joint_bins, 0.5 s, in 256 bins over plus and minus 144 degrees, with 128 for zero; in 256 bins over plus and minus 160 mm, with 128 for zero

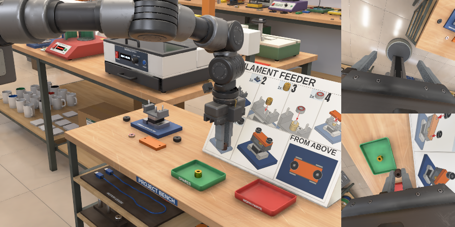R joints 105 68 -127 75 -69 11 13, 456 -634 97, 0 1 -100, 100 -10 0, 18. L joints 128 18 -96 128 -71 31 -156, 373 104 333, 0 0 -100, 0 -100 0, 110. Torso joints 788. Base. Camera -421 -1260 596, 68 64 -36, 68 -73 -1

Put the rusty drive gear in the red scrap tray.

119 126 127 104 131 139 110 0 128 128 128 128 128 128 128 255 128 128 128 128
